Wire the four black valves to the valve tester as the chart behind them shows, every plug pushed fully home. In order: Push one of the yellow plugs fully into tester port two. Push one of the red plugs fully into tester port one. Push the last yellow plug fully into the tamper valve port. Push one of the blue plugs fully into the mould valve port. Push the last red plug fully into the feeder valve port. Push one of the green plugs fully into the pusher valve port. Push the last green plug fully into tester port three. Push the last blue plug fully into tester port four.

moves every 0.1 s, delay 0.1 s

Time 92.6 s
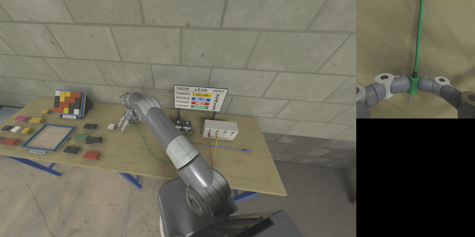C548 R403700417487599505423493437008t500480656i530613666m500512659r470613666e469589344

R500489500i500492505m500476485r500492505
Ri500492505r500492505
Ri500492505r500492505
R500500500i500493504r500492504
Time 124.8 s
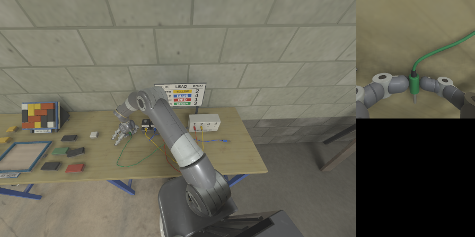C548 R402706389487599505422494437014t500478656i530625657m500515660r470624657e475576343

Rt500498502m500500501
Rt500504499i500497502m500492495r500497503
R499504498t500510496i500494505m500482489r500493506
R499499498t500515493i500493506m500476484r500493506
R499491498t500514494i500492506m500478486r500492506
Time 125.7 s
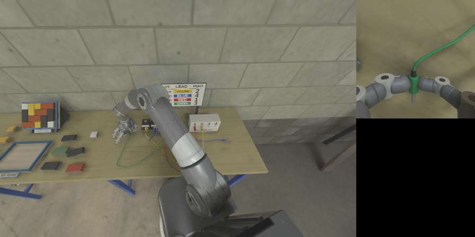C548 R401699388487599505422493437008t500481656i530611667m500512659r470611668e478571341

Ri500492505r500492505
Ri500492505r500492505
Ri500492504r500493504
Ri500509494r500509494
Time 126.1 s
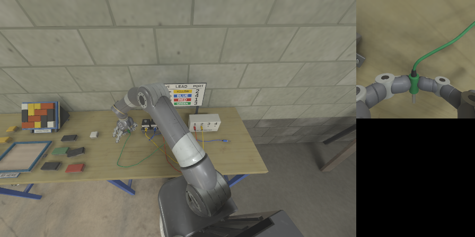C548 R402697388487599505422493437008t500481656i530602674m500512659r470601674e478571341

Ri500515490r500515490
Ri500515490r500515490
Ri500515489r500515489
Ri500511491r500513490
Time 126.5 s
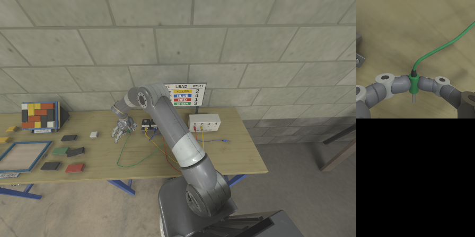C548 R402697388487599505422493437008t500481656i530614665m500512659r470615665e478571341

Ri500509493
Ri500505495r500504496
Rr500502498
hold
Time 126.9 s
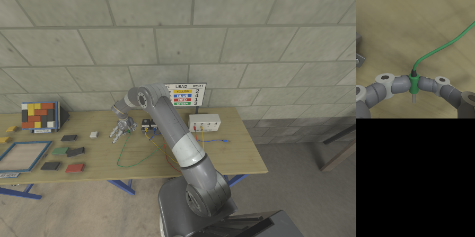C548 R402697388487599505422493437008t500481656i530625656m500512659r470624657e478571341

hold
R504494495500502501500
R508486489499504501500
R513475481499506501500
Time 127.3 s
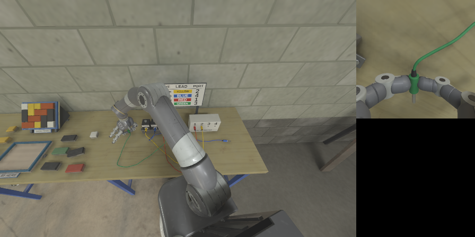C548 R403696387486599505421492439008t500481656i530626655m500512659r470625657e480567340

R517468475499508502500
R520465472498510502500
R523465472498510502500
R529469476498509502500
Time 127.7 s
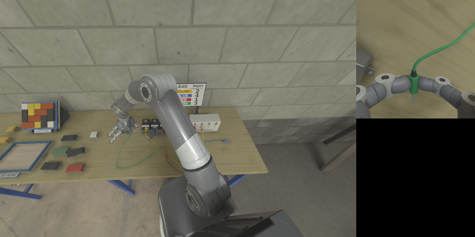C548 R410682376484599505414488450008t500481656i530626655m500512659r470625657e489550330

R536474480498509502500
R544481487497508503500
R550488493497507503500
R554494498497506502500
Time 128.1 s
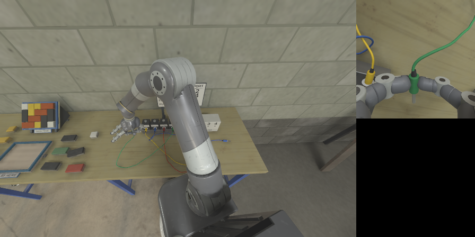C548 R427671369480598505409483462008t500481656i530626655m500512659r470625657e504538321

R555498501498506502500
R556500503498506503500
R556500503498505503500
R556499503498505503500
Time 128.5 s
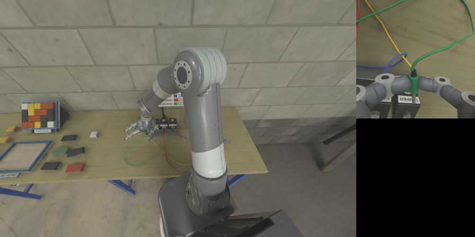C548 R452670369476597505407478471008t500481656i530626655m500512659r470625657e519532316

R556499502498506503500
R556500502498506503500
R556500502498505502500e523494488
R556500503499506502500
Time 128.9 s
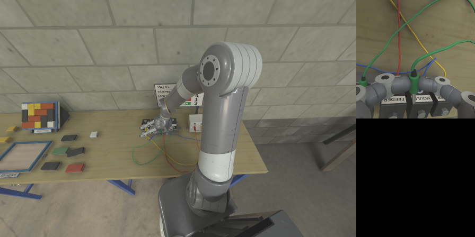C548 R476670370471596505406473479008t500481656i530626655m500512659r470625657e532529311

R555500503499506503500
R556500502499505503500
R557499502499505503500
R556500502499506503500
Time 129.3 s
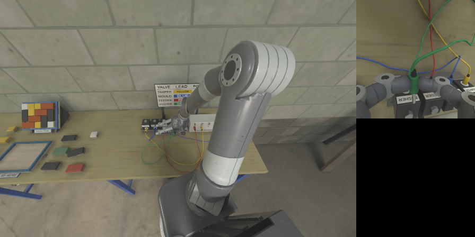C548 R501670371467594506406468487008t500481656i530626655m500512659r470625657e542528306

R555500502499506503500
R555500502499505503500
R556502502499505503500
R556506503499505504500
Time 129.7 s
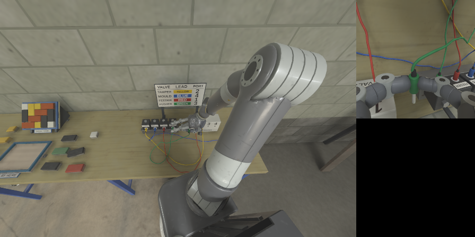C548 R525670372462592508407463495008t500481656i530626655m500512659r470625657e553530304

R554511504499504505500
R552518504499503507500
R550525505500502508500
R544530508500501508500
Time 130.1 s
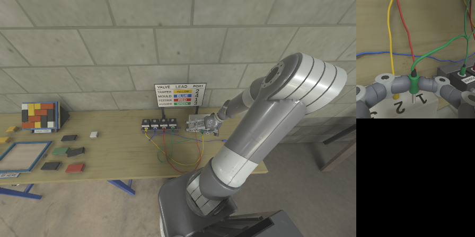C548 R548676373454588509411454501008t500481656i530626655m500512659r470625657e572539308

R537532511500500508500
R522525515500500505500
R508516515
R499506509
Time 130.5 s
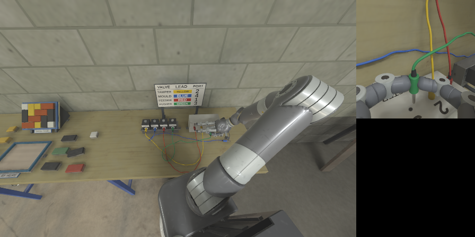C548 R561688379445583509417445501008t500481656i530626655m500512659r470625657e585553314

hold
hold
R500500500
R500500501
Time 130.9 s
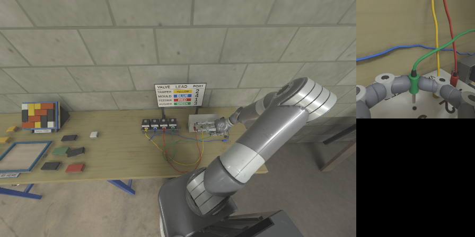C548 R561689380446583509416445501008t500481656i530626655m500512659r470625657e586553315

R499500505501500500500
R499499509
R499499510
R499500510
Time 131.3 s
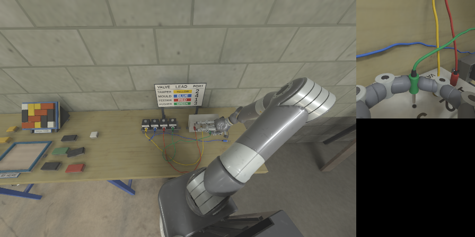C548 R561689383446583510416445500008t500481656i530626655m500512659r470625657e586554316

R499500510
R500499512
R500499514
R499500515
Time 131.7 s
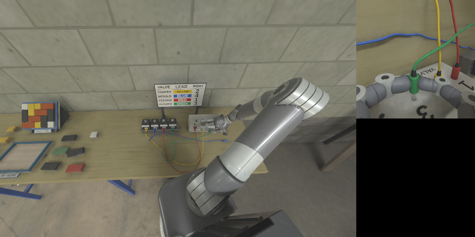C548 R561689387446583510416445501008t500481656i530626655m500512659r470625657e586555319

R499500516
R499499516
R499499514501500500500
R500500508
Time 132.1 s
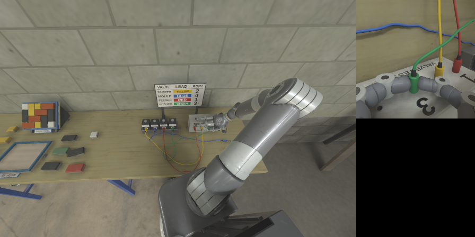C548 R560689392446583510416445501008t500481656i530626655m500512659r470625657e586557321

hold
hold
R500499503t500508496i500500501m500487493r500501499
R500500501t500500501i500500499m500499500r500501500
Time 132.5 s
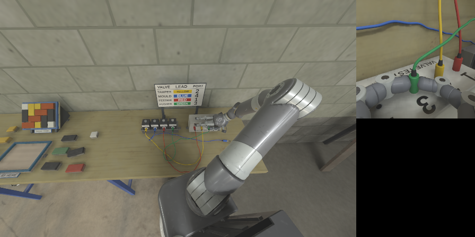C548 R560689392445583511416445501008t500481656i530626655m500512659r470625657e586557321

R500500501t500499500i500499500m500501500
Rt500497500m500502500
Rt500496499m500503499r500501499
R500499500t500492500i500502499m500510500
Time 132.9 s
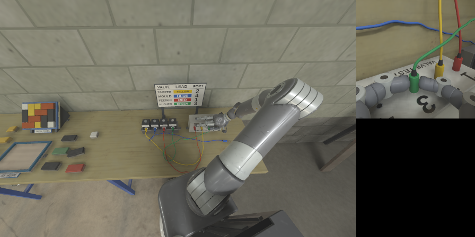C548 R561689392446583511416445500013t500478657i530623657m500515660r470624658e586557321

R504494497t500488502i500501500m500514500
R508488494t500493501m500510500
R512485489500503499500t500498501i500500501m500505500
R514487484500506498500
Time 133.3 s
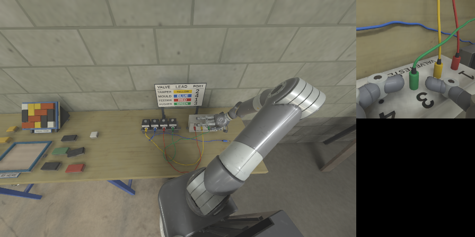C548 R563685390446583511416445501034t500469658i530625657m500527660r470623658e585553317

R516492478499511497500
R517498473499516496500
R517501471499518496500e489480476
R517501470499519496500e487481478
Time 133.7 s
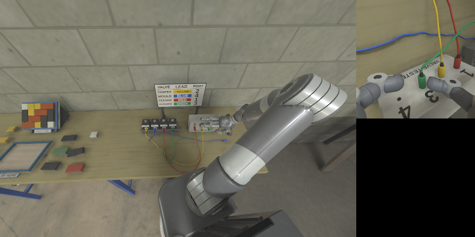C548 R570683380453586520415450518033t500470658i530625657m500527660r470623658e581545307

R517500471499518495500e487482478
R517500471498518495500
R517500471498518496500
R517500472497518496500r500502498
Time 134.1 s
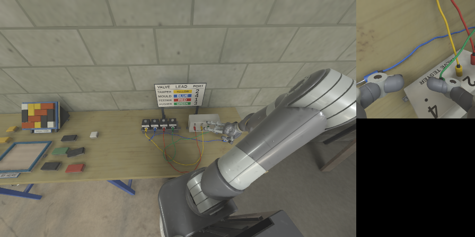C548 R578683368466589530421456542033t500470658i530625657m500527660r470623658e576538297

R516501472497518496500
R516501472497518496500
R516501473497518496500
R515501476496518496500
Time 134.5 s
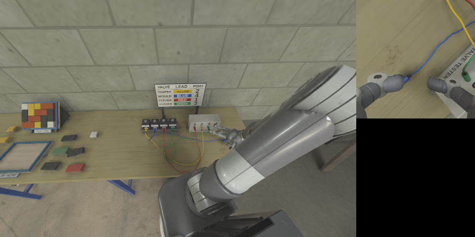C548 R586683355481592534434462565033t500470658i530625657m500527660r470623659e571533291

R513503482496518497500
R511504487496518497500
R510505493495518497500
R507506498495518497500
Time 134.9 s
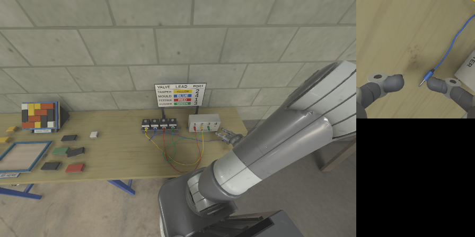C548 R592685348494595532453469583033t500470658i530625657m500527660r470623659e566531292

R505507504495518497500
R504508508495518498500
R502509513496516498500
R500509516496515499500e488506531
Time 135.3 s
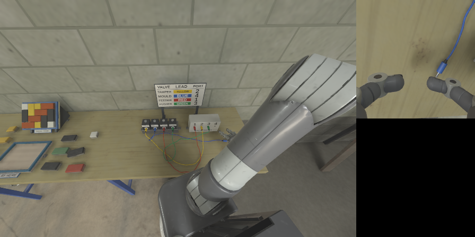C548 R594688350505597525477477594033t500470658i530625657m500527660r470623659e562532303

R500509518496514499500e485507533
R499509520496514499500e482509535
R498509520496514499500e480511535
R498510522495516500500e478513537
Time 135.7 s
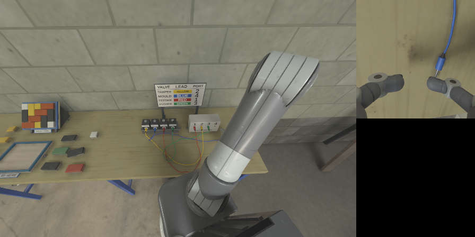C548 R594692358511598518498483598033t500470658i530625657m500527660r470623659e554536317

R498511525495518500500e476517539
R499512526495518500500
R499512525496517500500
R499509519497513500500
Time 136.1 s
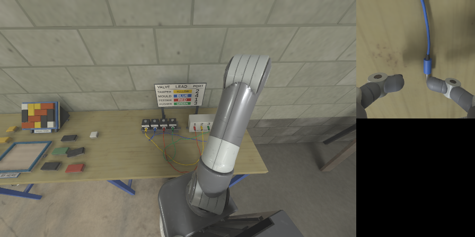C548 R594697368513599507524490597033t500470658i530625657m500527660r470623659e544545334

R499505512498508500500
R499502506499504500500
hold
hold
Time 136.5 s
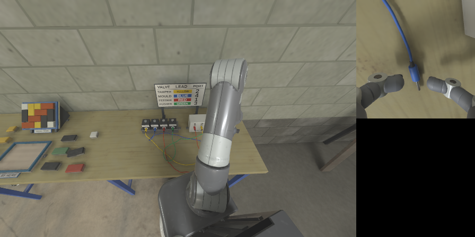C548 R594699373514599502535493594033t500470658i530625657m500527660r470623659e541548339

hold
hold
R500508500t500504500m500497500r500502498
R499515499500501500500t500505500m500495500
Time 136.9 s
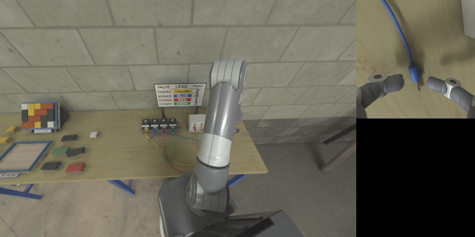C548 R594699373514599503534493594033t500471658i530625657m500527660r470623659e541549339

R499518499
R499516500t500504500m500495500
R500511500m500495500
R500508501m500495500
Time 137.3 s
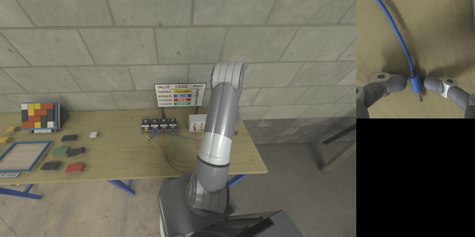C548 R593706373514599502535493593022t500476656i530625657m500521660r470622660e544552342

R500508502t500501502m500495500
Rm500496501
Rt500501503m500496501
Rt500497503m500496501
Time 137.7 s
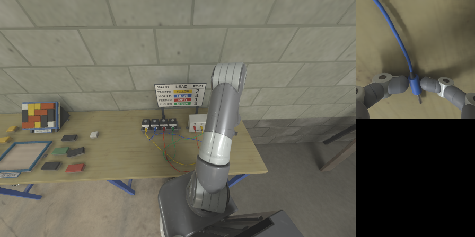C548 R593706373513599502535493593015t500478655i530625657m500517659r470622660e544552343

Rt500500502i500499501m500497499
Rt500506498i500496503m500488493r500499500
R500503501t500513495i500493506m500480487r500496503
R500498502t500514495i500493506m500478486r500493506
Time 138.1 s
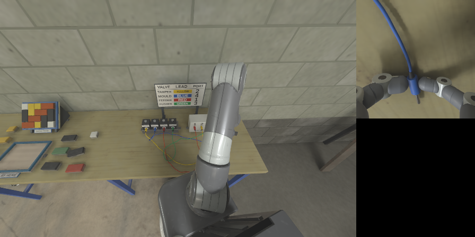C548 R593706373513599502535494593011t500478654i530622659m500513658r470619662e544552343

R500491502t500515495i500492506m500478487r500494504
R500483500i500492506m500477487r500495503
R500479499t500514494i500492506m500476486r500496503
R500481500t500515493i500492505m500475484r500492505
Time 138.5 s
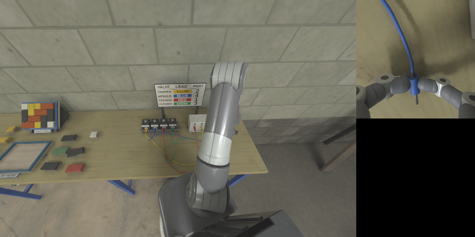C548 R593701373514599503535493593008t500481656i530613666m500513659r470610668e541548339

R499489500i500492505r500493504
R500496500r500497502
Ri500494504r500497501
hold
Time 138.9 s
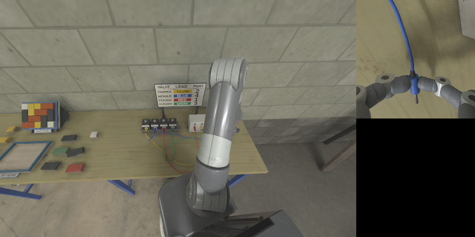C548 R593697373514599503535493593008t500481656i530605672m500513659r470605672e540547337

hold
Ri500508495r500509494
Ri500512492r500515490
Ri500512492r500515490
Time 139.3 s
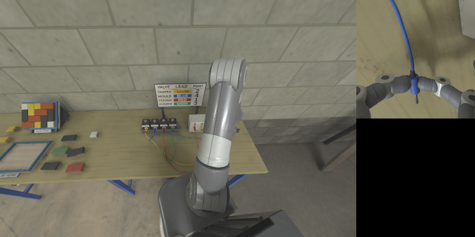C548 R593697373514599502535493593008t500481656i530605672m500513659r470606671e540547337

Ri500512491r500514489
Ri500512491r500511492
Ri500511491r500508494
Ri500508493r500505496
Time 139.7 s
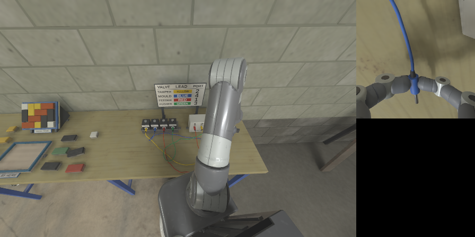C548 R593697373514599502535493593008t500481656i530620661m500513659r470623658e540547337

hold
hold
R499497494501497500500
R498494486502494500500
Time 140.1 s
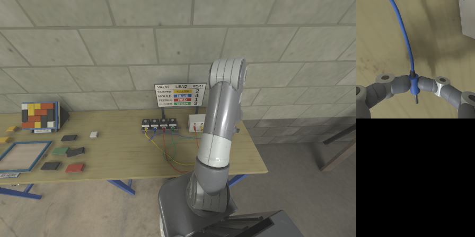C548 R593697372514599503533492594008t500481656i530625657m500513659r470626656e541546336

R497489474503489500500
R496485466504485500500
R495483465505483500500
R495485468505483500500e518478454
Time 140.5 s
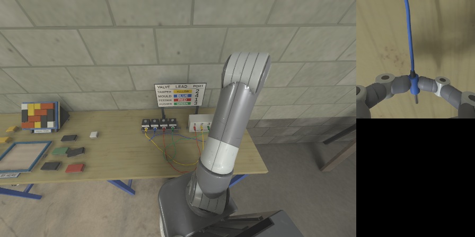C548 R591691359513598512513486598008t500481656i530625657m500513659r470626656e548536320

R496489475504485501500e514485463
R496491483503488501500e513490470
R496493487503489501500e513492472
R496493489504487502500e514494473
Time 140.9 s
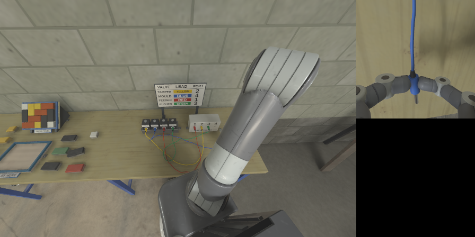C548 R589687350509598520493481598008t500481656i530625657m500513659r470626656e554530305

R496493492504487502500e514496474
R495494495504486502500
R494495499504484502500
R494496504504482503500
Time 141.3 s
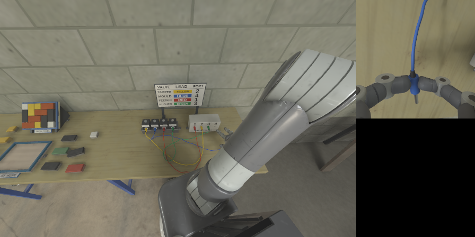C548 R587684348501596527472474593008t500481656i530625657m500513659r470626656e559529294

R493498511504482504500
R493500515504483504500
R493500518504483504500
R493500519504482504500
